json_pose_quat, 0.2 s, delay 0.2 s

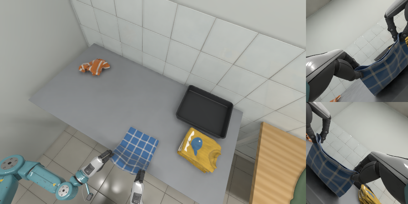R 566 -85 909, 73 19 -66, 64 16 76, 0, tips 16 36 125, 21 49 125, 4 46 125. L 566 93 912, 74 -18 -65, -63 15 -76, 0, tips 16 -37 125, 22 -53 126, 5 -50 127. Base. Camera 549 -97 1692, 45 16 -88, 45 -89 7
{"right": {"position": [0.566, -0.085, 0.909], "rotation": [0.255, 0.559, 0.718, 0.328], "gripper": 0.000, "thumb": [0.016, 0.036, 0.125], "index": [0.021, 0.049, 0.125], "middle": [0.004, 0.046, 0.125]}, "left": {"position": [0.566, 0.093, 0.912], "rotation": [0.261, -0.561, 0.713, -0.330], "gripper": 0.000, "thumb": [0.016, -0.037, 0.125], "index": [0.022, -0.053, 0.126], "middle": [0.005, -0.050, 0.127]}, "base": [0.000, 0.000, 0.000]}

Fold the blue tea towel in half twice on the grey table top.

{"right": {"position": [0.559, -0.085, 0.957], "rotation": [0.210, 0.576, 0.742, 0.272], "thumb": [0.018, 0.057, 0.117], "index": [0.019, 0.036, 0.119], "middle": [0.005, 0.040, 0.122]}, "left": {"position": [0.561, 0.093, 0.960], "rotation": [0.217, -0.579, 0.737, -0.272], "thumb": [0.016, -0.051, 0.121], "index": [0.021, -0.045, 0.123], "middle": [0.005, -0.044, 0.124]}}
